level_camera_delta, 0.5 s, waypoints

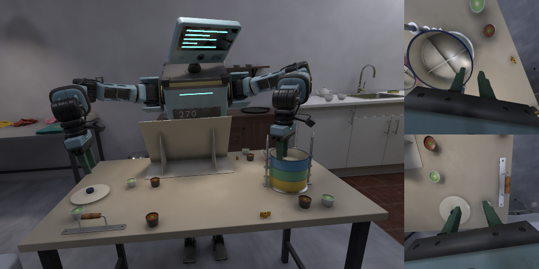R -409 302 678, 13 99 3, 20 0 -98, 50. L 280 313 727, 1 100 0, -69 1 -73, 30. Base. Camera 1287, -1 29 96, 100 5 0

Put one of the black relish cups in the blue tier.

R500500500 L529502445496458494500 B500500500
